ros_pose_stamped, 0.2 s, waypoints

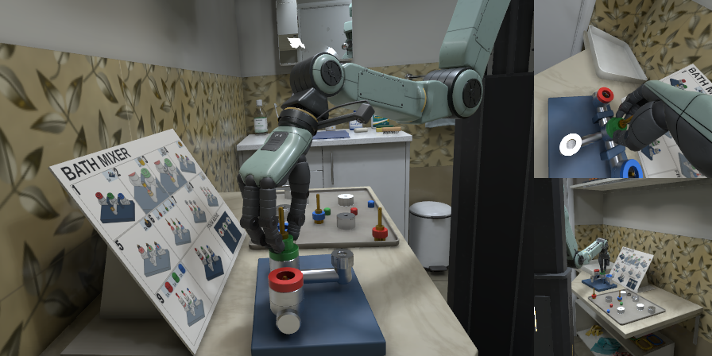R 680 -191 119, 0 1 -100, 99 -13 0, 24, tips 19 34 149, 31 77 150, 8 77 149, -13 52 68. Base. Camera 1104 140 337, -75 -62 -23, -63 78 -7
pose: {position: {x: 0.6804, y: -0.1911, z: 0.1188}, orientation: {x: -0.752, y: -0.659, z: -0.001, w: 0.003}}
gripper: {position: 0.0236}
thumb: {thumb_x: 0.0185, thumb_y: 0.0340, thumb_z: 0.1486}
index: {index_x: 0.0311, index_y: 0.0769, index_z: 0.1500}
middle: {middle_x: 0.0081, middle_y: 0.0766, middle_z: 0.1493}
ring: {ring_x: -0.0135, ring_y: 0.0520, ring_z: 0.0677}
base: {forward: 0.0000, left: 0.0000, turn_left: 0.000}

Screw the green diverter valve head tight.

pose: {position: {x: 0.6813, y: -0.1907, z: 0.1186}, orientation: {x: -0.832, y: -0.555, z: -0.001, w: 0.000}}
gripper: {position: 0.0078}
thumb: {thumb_x: 0.0206, thumb_y: 0.0418, thumb_z: 0.1466}
index: {index_x: 0.0303, index_y: 0.0730, index_z: 0.1489}
middle: {middle_x: 0.0081, middle_y: 0.0747, middle_z: 0.1483}
ring: {ring_x: -0.0134, ring_y: 0.0514, ring_z: 0.0676}
